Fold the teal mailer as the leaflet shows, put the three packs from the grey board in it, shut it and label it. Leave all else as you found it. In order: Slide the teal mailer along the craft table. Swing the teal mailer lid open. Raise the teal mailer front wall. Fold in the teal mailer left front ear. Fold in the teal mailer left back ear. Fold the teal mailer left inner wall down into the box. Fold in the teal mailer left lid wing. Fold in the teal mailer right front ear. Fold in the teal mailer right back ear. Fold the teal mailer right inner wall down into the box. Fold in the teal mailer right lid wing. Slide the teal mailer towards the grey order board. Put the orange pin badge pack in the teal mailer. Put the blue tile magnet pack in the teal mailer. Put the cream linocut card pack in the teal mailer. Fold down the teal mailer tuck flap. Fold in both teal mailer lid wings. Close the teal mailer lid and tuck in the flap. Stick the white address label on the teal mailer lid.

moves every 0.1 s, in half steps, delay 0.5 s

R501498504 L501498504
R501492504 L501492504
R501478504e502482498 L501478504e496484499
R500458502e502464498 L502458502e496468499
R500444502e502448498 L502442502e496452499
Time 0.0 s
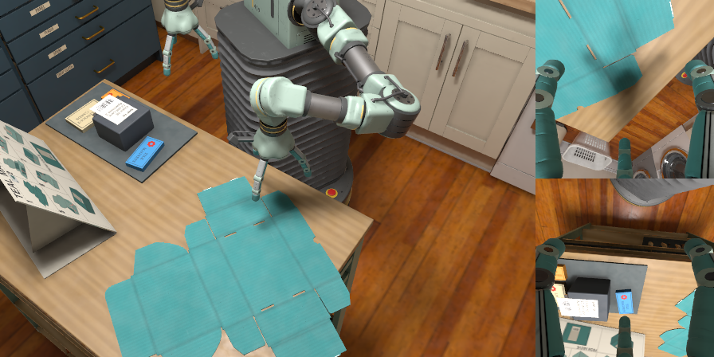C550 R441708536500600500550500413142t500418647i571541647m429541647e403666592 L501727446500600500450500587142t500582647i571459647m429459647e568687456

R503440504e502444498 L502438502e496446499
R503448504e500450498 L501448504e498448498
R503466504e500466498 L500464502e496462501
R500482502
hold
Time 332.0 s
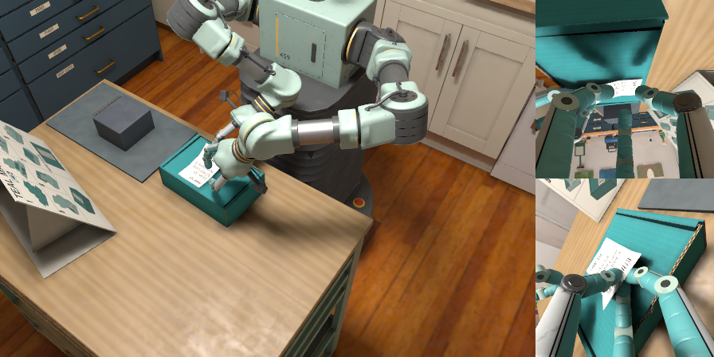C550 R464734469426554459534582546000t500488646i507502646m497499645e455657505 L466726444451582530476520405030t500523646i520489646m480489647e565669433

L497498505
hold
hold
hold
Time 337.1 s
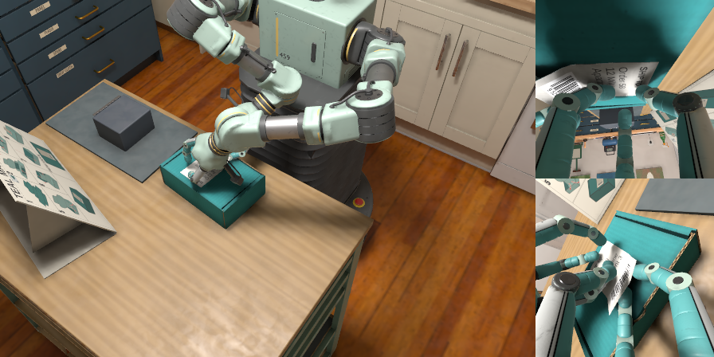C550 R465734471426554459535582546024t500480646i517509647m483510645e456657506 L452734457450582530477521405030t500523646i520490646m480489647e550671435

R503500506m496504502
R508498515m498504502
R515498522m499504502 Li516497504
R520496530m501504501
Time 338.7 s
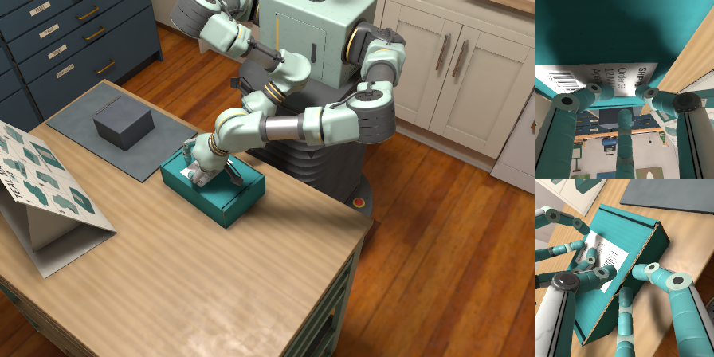C550 R473733480430562464539575553024t500480646i517509647m482512647e457656506 L452734457450581530477520405030t500523647i520489646m480489647e550671435

R482430504520502469500 L519482479498510500500
R466440517517494461500 L533490463
R447458529508486456500 L534508465500504500500i508499501
R436470537504482455500 L523522477i504501500
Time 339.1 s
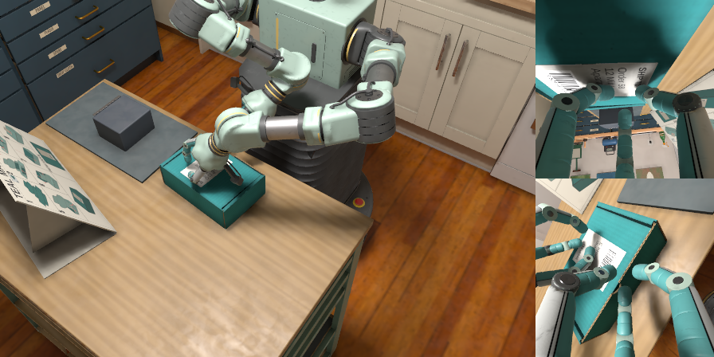C550 R473731480431565467542572555023t500480646i517509647m483510647e456656506 L452733457450581530476520405031t500523647i521488647m480489647e550671435

R431478540502480453500 L511524492i502502499
R429482540500480454500 L504518497i503504499
R429484540500480454500 L500502500i505506500
R429484540500482454500 L496488501i505507500
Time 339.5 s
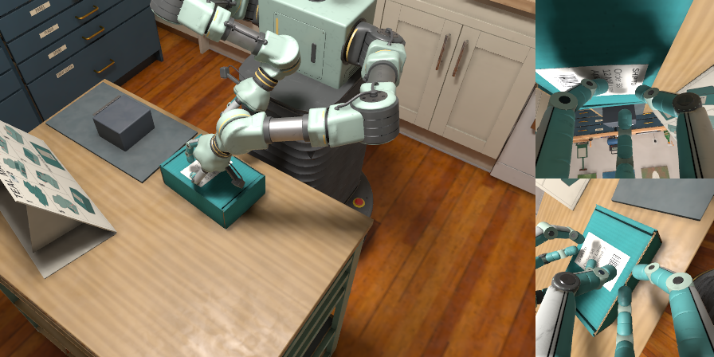C550 R470723482445578472552559562023t500480646i517509647m483510647e440652516 L456732452451581531473520406037t500523647i529485650m480489647e554671434

R429484540500482456500 L480484515i505507501
R429484540500482456500 L460486534i504507500
R431482540498480456500 L446490550i501504500
R431484540498480454500 L441496556i497501499
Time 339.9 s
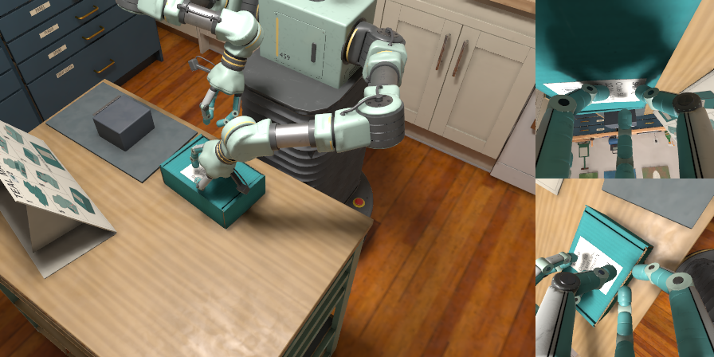C550 R460721487469589467558545568023t500480646i517509647m483510647e415659536 L457734452452581532472521406033t500523647i521483647m480489647e555673434

R431484540498480454500 L457508542i494498499
R430484538500480454500 L477520525i494497499
R430484538500480454500 L493520509
R436484535498482458500
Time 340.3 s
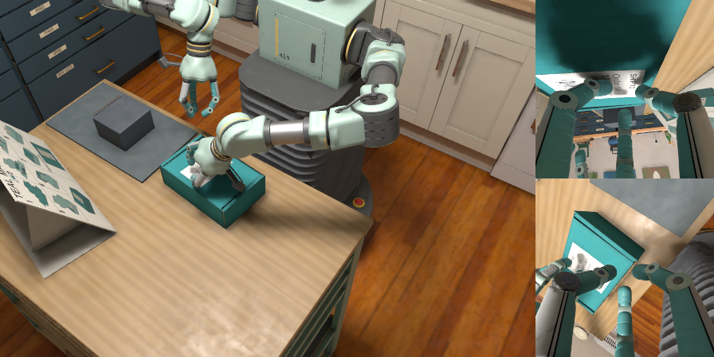C550 R449719493496594466560530574023t500480646i517509647m483510647e399671559 L452732455452582532472520406033t500523647i526491648m480489647e550672435

R455488526498486468500 L504496501
R474492516 L507484505
L524480525i502500501
L545482548
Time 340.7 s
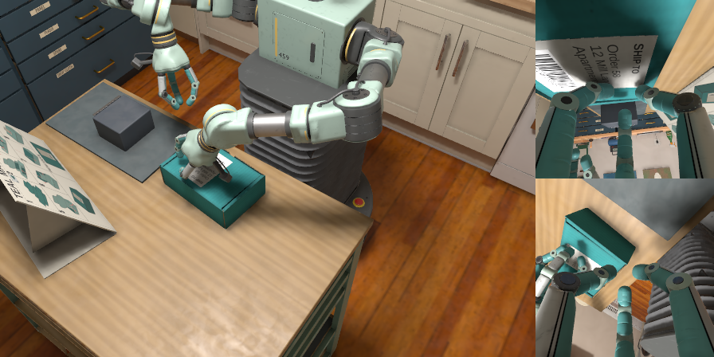C550 R439716500523591466557515580023t500480646i517509647m483510647e393682579 L446734460452582532472520406029t500523646i519489646m480489647e544672437

L564490568
L569498573
L552512555
R502498500 L529524532
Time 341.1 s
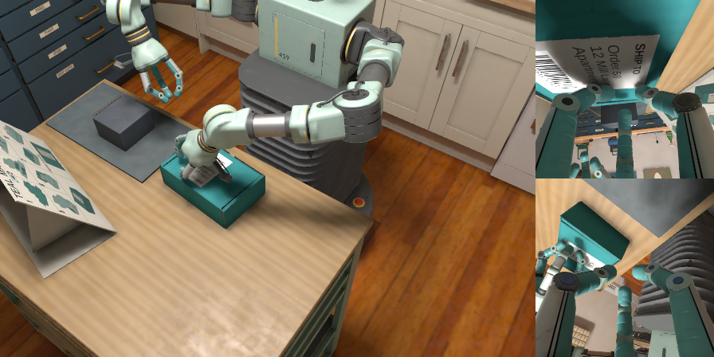C550 R433715503538586467554508584023t500480646i517509647m483510647e393686586 L447732462452582532472520406030t500523646i519489646m480489647e545671437

L512524513
L505514503
L504492501
L506480499
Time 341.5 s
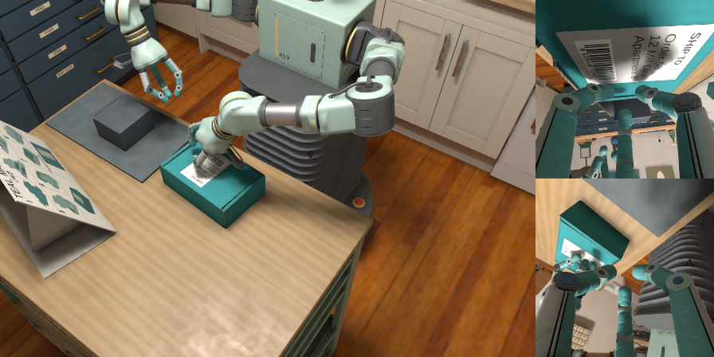C550 R433715503538587467554508584023t500480646i517509647m483510647e393686587 L456732471451582531472520406030t500523646i520489647m480489647e551666437

L522476485i503500501
L542480466e545496492
L558490452
L564498449i499500500
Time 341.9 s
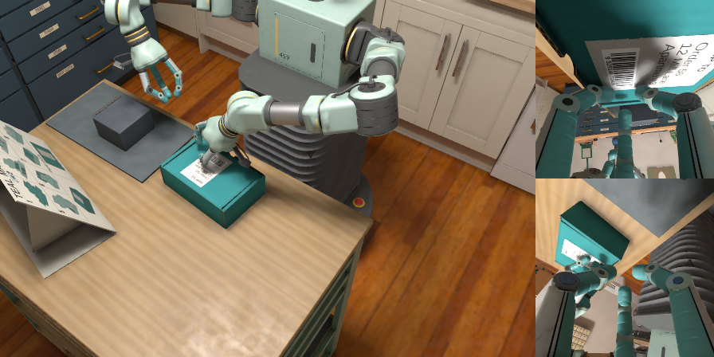C550 R433715503538587467554508584023t500480646i517509647m483510647e393686586 L457735473451582532472520406028t500523646i518488646m480489647e551667436

L547512463i499500500
L528524480
L511524492
L504510499
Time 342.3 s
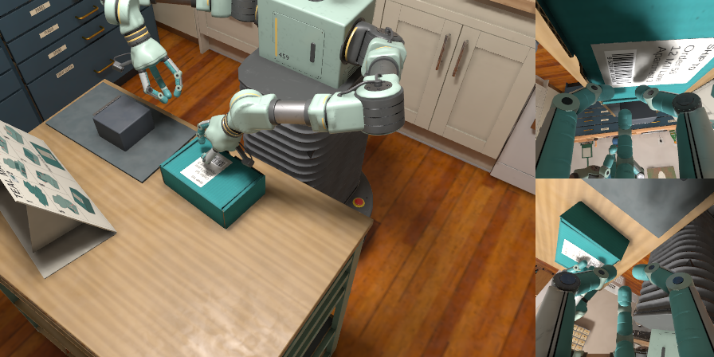C550 R433715503538587467554508584023t500480646i517509647m483510647e393686586 L462732469452582532472520406030t500523646i520489647m480489647e557666435

L504478499i502500501
L509450495i503501501
L527426474
L552418449i501500500
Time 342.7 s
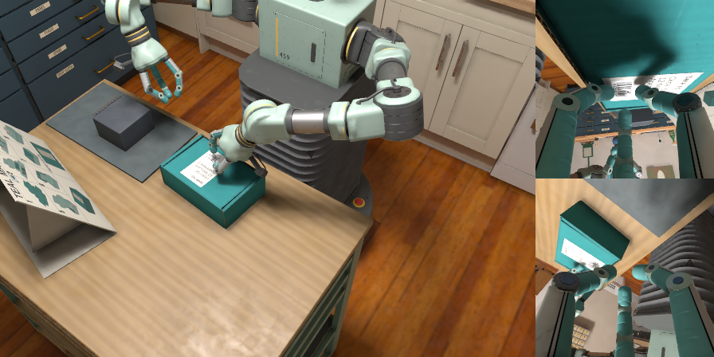C550 R433715503538587467554508584023t500480646i517509647m483510647e393686586 L467735464451581532472520406029t500523646i518488646m480489647e563668434

L575424425
L591432409
L596438402
L594444404
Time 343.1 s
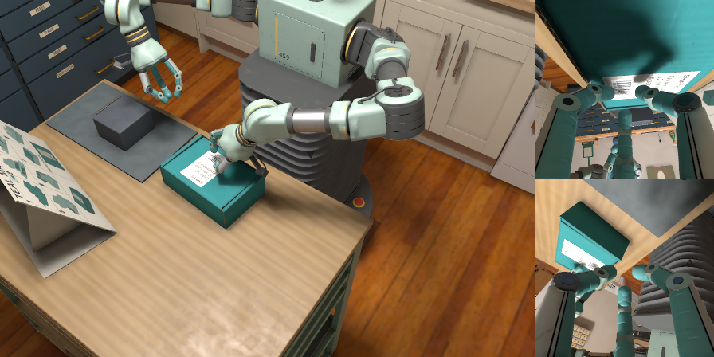C550 R433715503538587467554508584023t500480646i517509647m483510647e393686586 L468730463452582532472520406030t500523646i520489647m480489647e565666434

L569458432
L541476462
hold
hold
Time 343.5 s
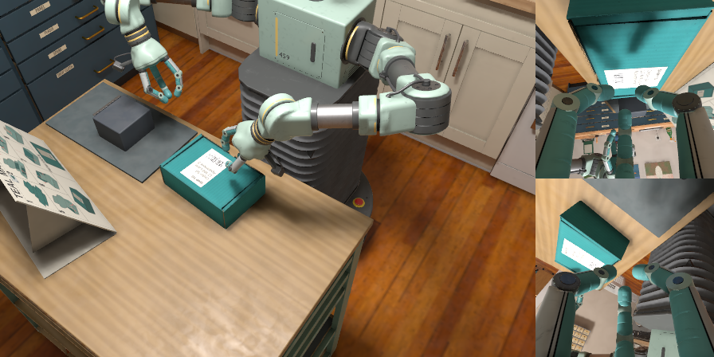C550 R433715503538587467554508584023t500480646i517509647m483510647e393686586 L481718449451582531472520406030t500523646i520489647m480489647e580665435

hold
hold
hold
hold
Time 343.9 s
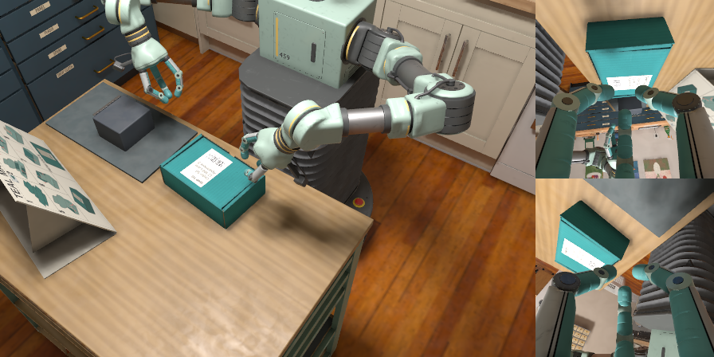C550 R433715503538587467554508584023t500480646i517509647m483510647e393686586 L489714441451581532472520406030t500523646i520489647m480489647e587665436

R504498501 L504498499
hold
hold
hold
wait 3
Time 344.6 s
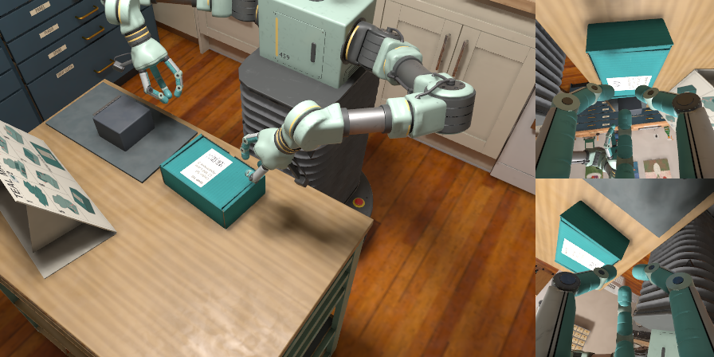C550 R433715503538587467554508584023t500480646i517509647m483510647e393686586 L489714440452582532472520406030t500523646i520489647m480489647e587665436

hold
hold
hold
hold
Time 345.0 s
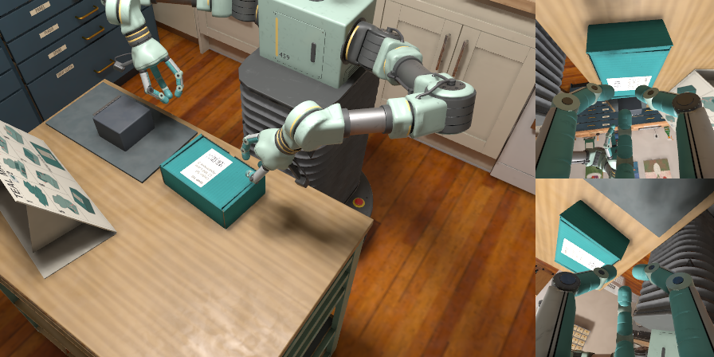C550 R433715503538587467554508584023t500480646i517509647m483510647e393686586 L490714440452582532472520406030t500523646i520489647m480489647e587665436

hold
hold
hold
hold
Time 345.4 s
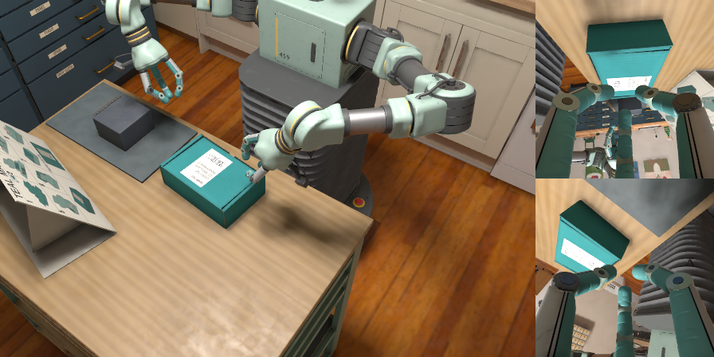C550 R433715503538587467554508584023t500480646i517509647m483510647e393686586 L490714440452582532472520406030t500523646i520489647m480489647e587665436

done
